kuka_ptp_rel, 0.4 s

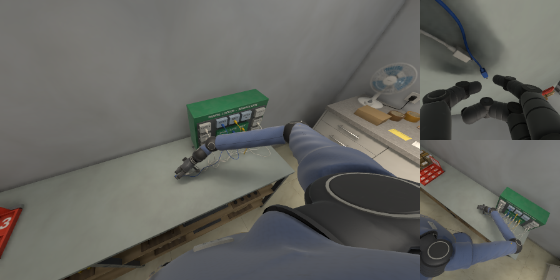R joints 52 45 -88 104 -31 -11 -4, 671 -27 55, 19 64 -74, -70 62 35, 0, tips 0 -28 170, 15 15 178, -15 -25 119. Torso joints 930. Base. Head -24 47. Camera 130 -39 925, 62 -27 -73, -40 -92 0

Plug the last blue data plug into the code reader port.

PTP_REL {A1 -1.32, A2 -1.28, A3 -0.22, A4 -2.50, A5 1.10, A6 0.71, A7 -1.12}
